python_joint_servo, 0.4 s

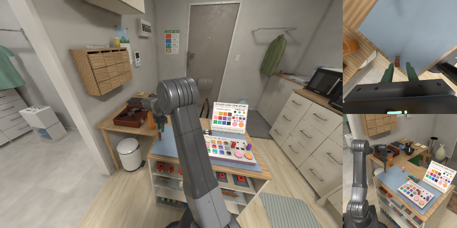R joints -64 42 67 -1 71 79, 377 488 118, 1 -1 -100, -26 -97 1, 34. Torso joints 335. Base. Camera -97 55 639, 69 50 -52, 58 -81 0
arm.servo_j([-1.109, 0.740, 1.162, -0.009, 1.243, 1.373])
arm.gripper.move(0.034)
torso.move(0.335)
base.move(0.000, 0.000, 0.000)

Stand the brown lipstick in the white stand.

arm.servo_j([-1.121, 0.764, 1.143, -0.001, 1.235, 1.389])
